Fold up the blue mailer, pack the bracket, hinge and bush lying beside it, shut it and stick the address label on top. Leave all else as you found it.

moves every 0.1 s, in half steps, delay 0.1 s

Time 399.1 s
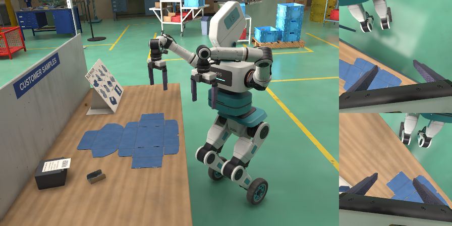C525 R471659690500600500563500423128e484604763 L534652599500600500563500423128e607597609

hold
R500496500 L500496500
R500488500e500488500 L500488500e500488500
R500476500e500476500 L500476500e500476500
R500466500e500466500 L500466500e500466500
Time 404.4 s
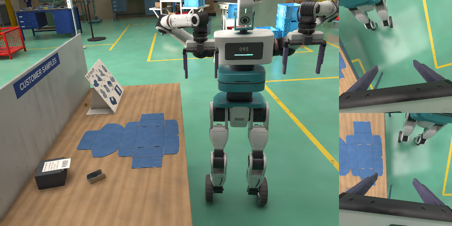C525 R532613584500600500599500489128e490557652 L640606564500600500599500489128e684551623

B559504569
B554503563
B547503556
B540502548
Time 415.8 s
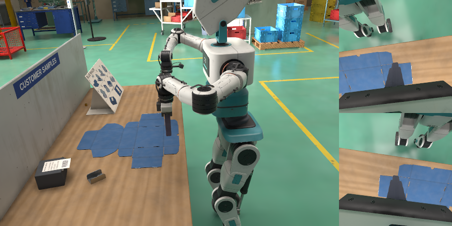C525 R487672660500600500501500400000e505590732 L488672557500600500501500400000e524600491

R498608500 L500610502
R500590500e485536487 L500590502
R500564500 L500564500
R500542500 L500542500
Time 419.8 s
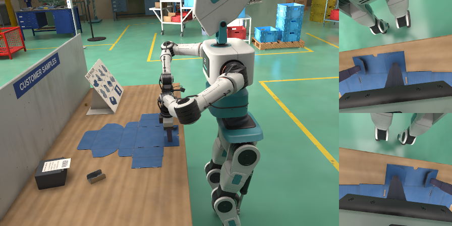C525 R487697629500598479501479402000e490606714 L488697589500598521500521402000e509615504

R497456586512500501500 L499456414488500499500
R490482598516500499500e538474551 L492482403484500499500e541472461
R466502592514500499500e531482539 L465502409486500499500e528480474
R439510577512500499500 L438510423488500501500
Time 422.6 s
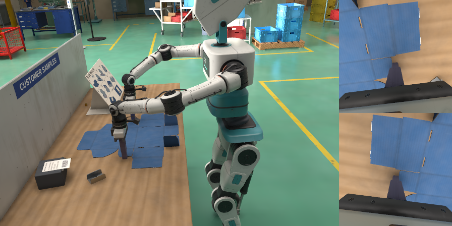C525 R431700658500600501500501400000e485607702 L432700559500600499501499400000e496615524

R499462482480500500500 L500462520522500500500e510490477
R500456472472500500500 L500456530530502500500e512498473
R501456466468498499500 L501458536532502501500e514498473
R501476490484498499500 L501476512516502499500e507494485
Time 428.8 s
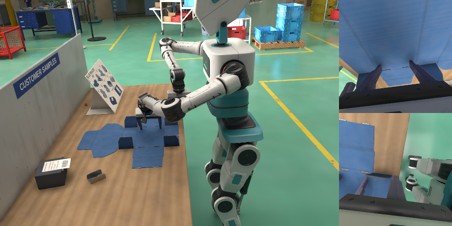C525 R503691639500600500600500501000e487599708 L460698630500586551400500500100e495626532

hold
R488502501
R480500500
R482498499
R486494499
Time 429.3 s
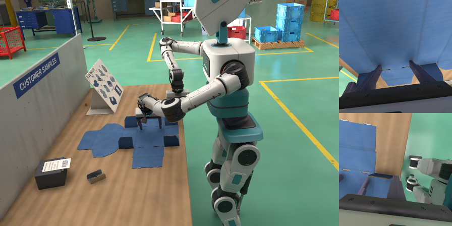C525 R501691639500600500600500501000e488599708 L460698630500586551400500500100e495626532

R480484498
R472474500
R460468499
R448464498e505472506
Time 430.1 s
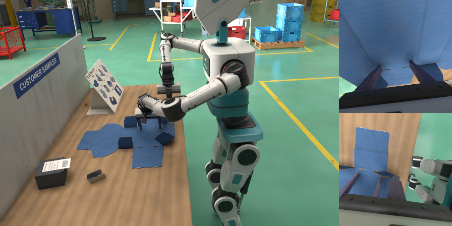C525 R488680638501600500600499501000e489592710 L459698631499586551400499500099e495626532

R434514501
R448520502 L504512498
R470518502 L504476498498500498500
L504432500498500496500e491460493
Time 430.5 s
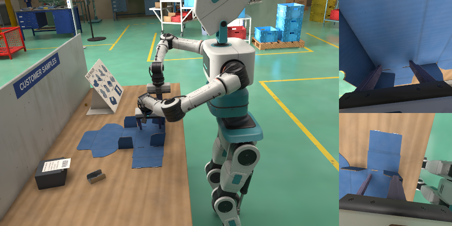C525 R474680638500600500600500501000e489593709 L459698631499586551400500500099e495626532

L498400502e489444491
L504400500498500498500e491446493
L522414500498500496500e497456486
L542440499500500496500e501472484
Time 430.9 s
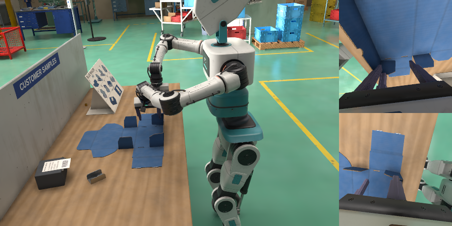C525 R473680638500600500600500501000e488593709 L460680631501587550400501499100e494616530

L546496500500500496500e505498486
L538554501500500496500e507522493
L516588499500500496500
L496596500500500496500
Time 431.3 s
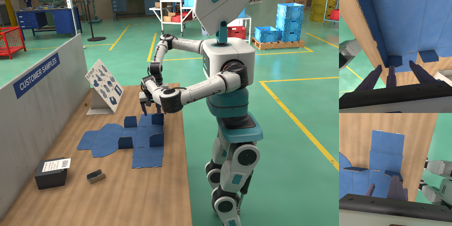C525 R473680638500600500600500501000e488593709 L469678631503587550400504499100e494615527

L488584501500500496500
L490568499
L496548500
L500534498500500500500
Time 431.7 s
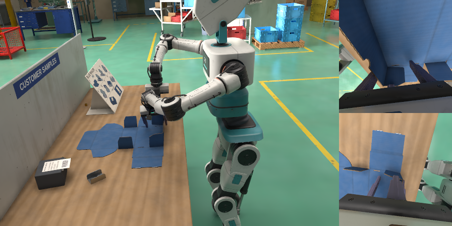C525 R472680638499600500600501501000e488593709 L468696631506586550400507499101e496625530

L500524498
L500524498
hold
hold
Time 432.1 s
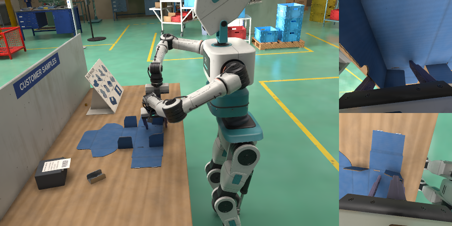C525 R473680638499600500600501501000e488593709 L468698631503586551400504499099e496626529

R476478504500500498540
R447450506500500498540
R419458503500500498540e497482488
R402484500500500500540e488496471
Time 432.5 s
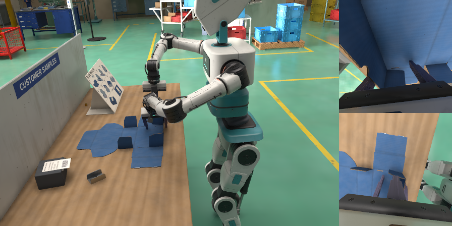C525 R467674639500600500600500501000e489591709 L468698631502586551400503499099e496626529

R392498499500500500540e483508460
R392504499500500500540e482516454
R394512499500500500540e482520448
R400528500500500502523e481524440 L502522498
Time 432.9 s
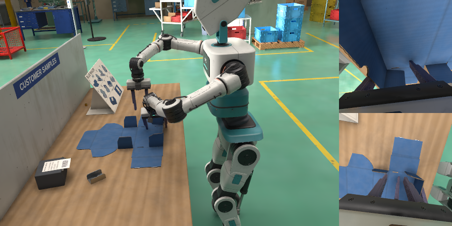C525 R445672639501600500600499501068e485593701 L468698631502586551400503499099e496626529

R430558498
R464582497
R484580497
R494560498500502502500
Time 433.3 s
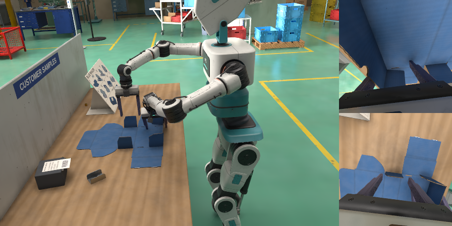C525 R431683638501600500600499501091e482601690 L468698631502586551400503499099e496626529

R508534499
R516512501
R514500501
R512498499
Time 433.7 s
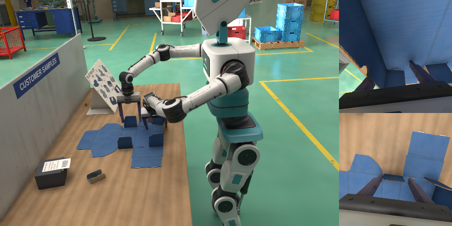C525 R432691638499600500600501500092e482605691 L468698631502586551400503499099e496626529

R516490499
R522482500
R530474500501498492500
R540468501501500488500e503474510
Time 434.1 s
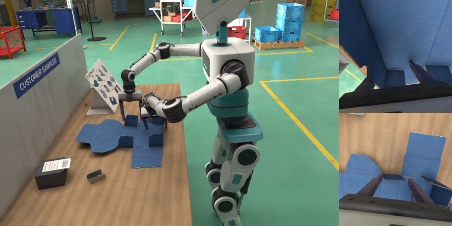C525 R434687638498600500600502500093e483602693 L468698631502586551400503499099e496626529

R550470500499500484500
R558476501499498484500
R560486501501500486500
R562494501501500488500
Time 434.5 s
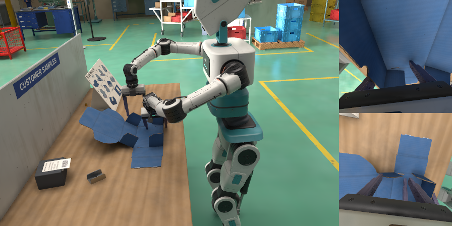C525 R442679638503600499600497500092e484597697 L468698631502586551400503499099e496626529

R564504501
R562514501
R554520500e505500514
R544524502500500494482
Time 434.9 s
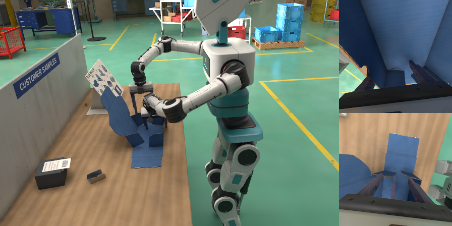C525 R454677638506600500600494500092e486595703 L468698631502586551400503499100e496626529

R526524506500500498500
R507524507502500504468
R498522506502500506500
R498518504500500504500
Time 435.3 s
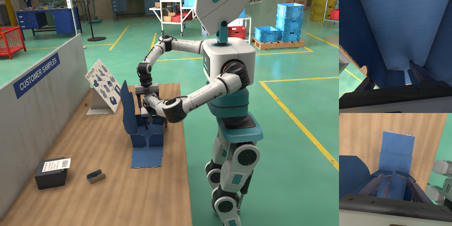C525 R460680638502600500600498500077e487595705 L468698631502586551400503499100e497626529

R498514504
R500518504
hold
hold
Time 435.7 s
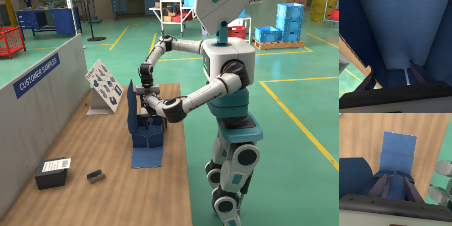C525 R460681638499600499600501500059e487595706 L468698631502586551400503499099e496626529

L502466500
L504410500e486450497
L500372498e487430489
L501378482498496496500
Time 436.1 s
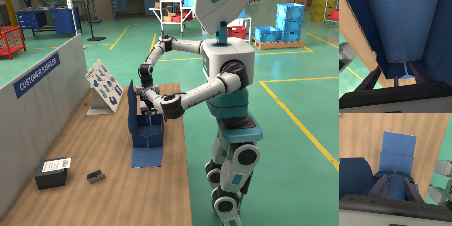C525 R460681638500600499600500500059e487595706 L468685631504586550400506499100e495621529

L497416440493476491500
L495460395485456487500
R500516502 L494488371483446485500e545464417
R498516500 L493500365483444485460e553468418
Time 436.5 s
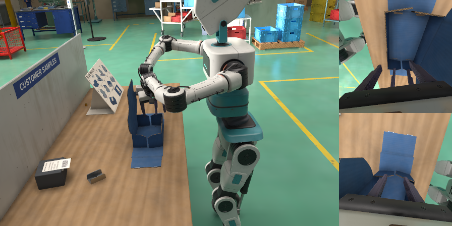C525 R460681638500600499600500500059e487595706 L468669614499590544404511475100e498609518

R498516496 L493504365481444486460
L493506365481444486460
R497516494 L491506365481444484460
R497518492 L491510363481442484460
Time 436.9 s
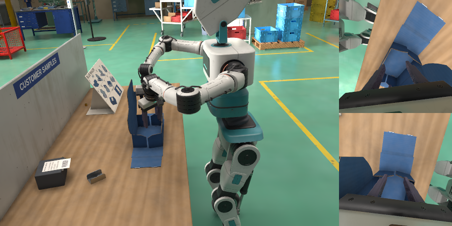C525 R460681638500600500600500500059e487595705 L467669589492594532421514440075e510604502

L487524366481442484460e547492464
L480542372481444484460e532498475
L474554377481444486470e519504486
L473562383481444486500e511510493
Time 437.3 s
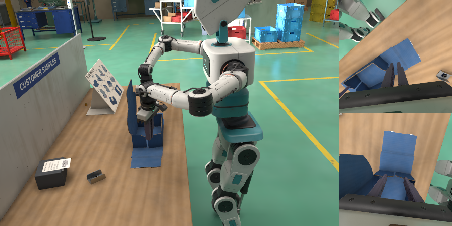C525 R459681637500600500600500500059e486595704 L464675556493599514461511408002e520602494

L475570392481446486500e500514500
L478576406485452489500
L485574441491472493500
L492566475
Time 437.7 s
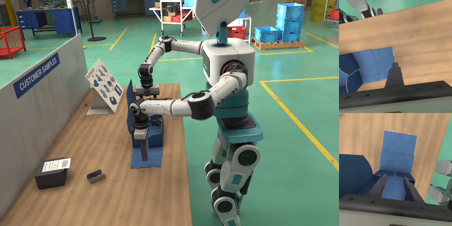C525 R459681637500600500600500500059e486595704 L459691534500600501499501400000e521606493

L497552494
L498536500498500502500
L498518500
L498506500
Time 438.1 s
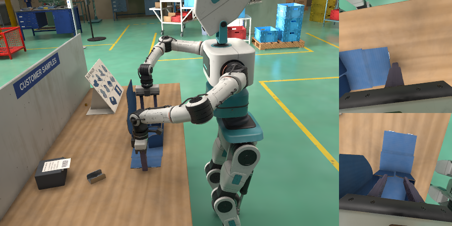C525 R459681637500600500600500500059e486595704 L459700532500600500500500400000e520610494

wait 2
L499504510
L501504518
L500504520
L501502514
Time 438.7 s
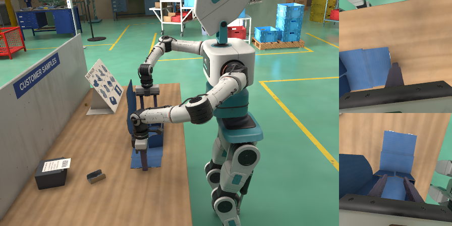C525 R459681637500600500600500500059e486595704 L459700533499600499500499400000e519610495

L499496510
L499488510504500498500
L497472512512500499500
L497460516522500500500
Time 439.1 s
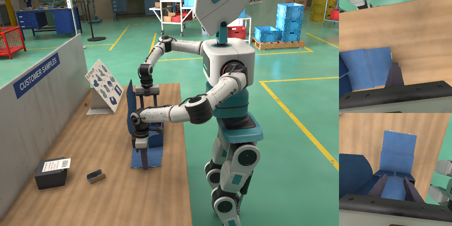C525 R459681637500600500600500500059e486595704 L459699534500600499501499400000e519610495

L498456524530500500500
R500518502 L497456532536502501500e530490480
L497460542538502501500
L496464554536500501500
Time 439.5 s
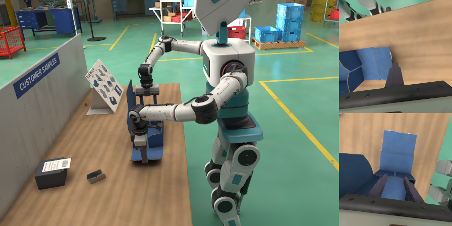C525 R459681637500600500600500500059e486595704 L459690537500598519501519402000e525608491

L496476568530500500500
L498484574526500500500
L498472570526502500500
L499460558524502500540
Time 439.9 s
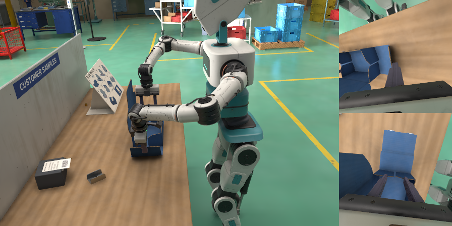C525 R459681637500600500600500500059e486595704 L459684550499592540501540408000e526609490

L499470536514500499540
L499490514506500498540
L498498504502500500540
L498500502500500500538
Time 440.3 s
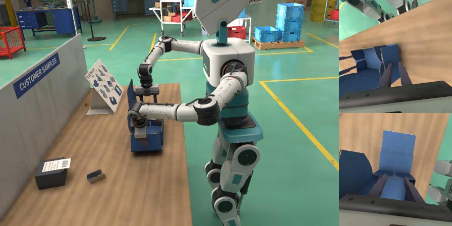C525 R460681637501600500600499500060e486595704 L459678558500587550500550413034e526610490

hold
hold
hold
L498500506502500500500
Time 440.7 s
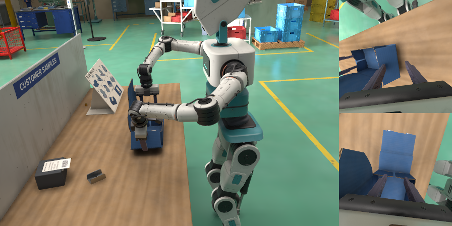C525 R460680637502600500600498501061e486595704 L459678558500587550500550413071e526610490

L497498534504500500500
L497496564506500498500e477496514
L498500578
L497506580496500500494
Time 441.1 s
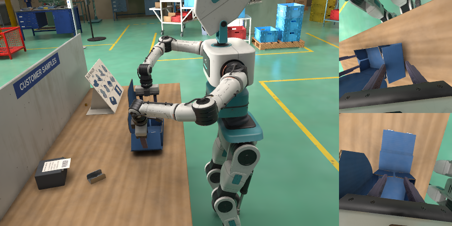C525 R460681636501600500600499501059e486595704 L459678565500585552500552415072e523610492

L499510588484500501500
L499512590474500500490
L499518560468500501500
L498524526465500505494
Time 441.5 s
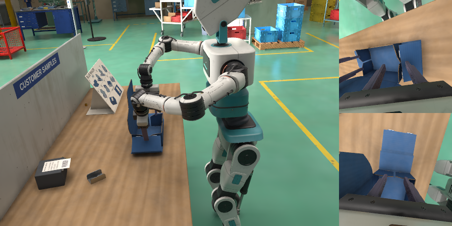C525 R459681636501600500600499501060e486595704 L459679583500591542500542409064e511608501

L500526506467498509500
L500528498469498515496e473478534
L502534494472498520500
L505538492476496524495
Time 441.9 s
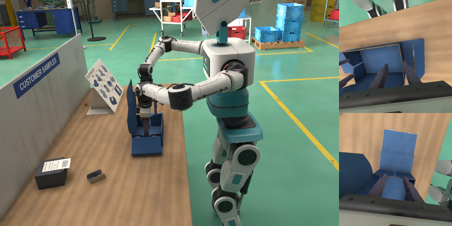C525 R459681636499600499600501500058e486595704 L459682587491598517499517402054e502603511

L507546489482496527500
L509552491488496529492
L511558485494496530500
L519560486500498526491
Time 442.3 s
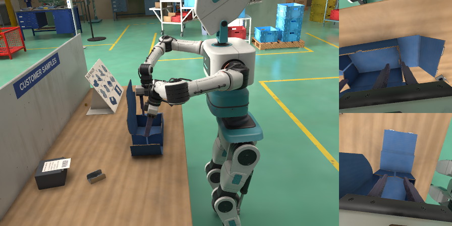C525 R459681636499600499600501500058e486595704 L458683585466594500500500400040e500600515

L524562474502498522500
L527564468505500518500
L527566468504498502500
L527566470501494486471
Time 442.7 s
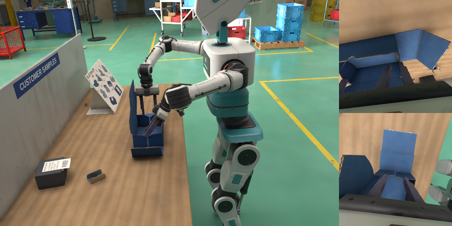C525 R459681637500600499600500500059e486595704 L458683584438578501498499400030e502606512

L524566474500494480500
hold
hold
L527566490
